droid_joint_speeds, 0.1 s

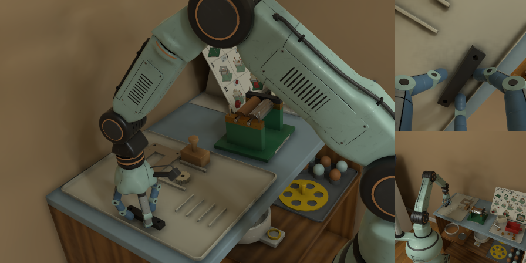R joints 11 34 99 2 39 -80, 488 -100 23, -1 0 -100, 38 93 -1, 43, tips 0 -30 146, 25 15 147, -25 15 146. Torso joints 279. Base. Camera 113 622 713, 25 -82 -52, -97 -24 -9

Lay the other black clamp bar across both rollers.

[0.01, 0.00, 0.00, 0.01, 0.00, -0.01, 0.70, 0.000, 0.000, 0.000, 0.000, 0.000, 0.000, 0.000, 0.000, 0.000, 0.000, 0.000, 0.000, 0.00]
